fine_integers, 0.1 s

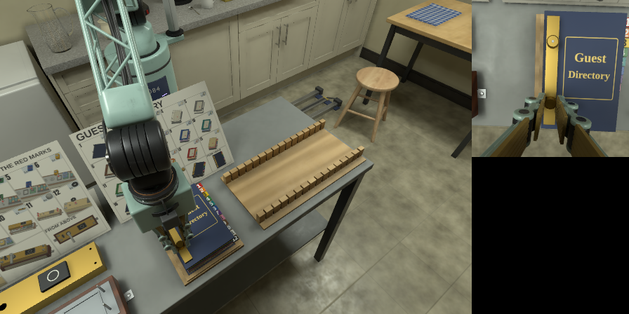R 953 -273 948, 0 0 -100, 10 99 0, 20. Base. Camera 1310 -313 1618, -56 36 -74, 57 82 -4
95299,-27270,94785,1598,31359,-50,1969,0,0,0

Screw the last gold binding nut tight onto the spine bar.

95299,-27274,94787,1578,31360,-49,3469,1,16,-2
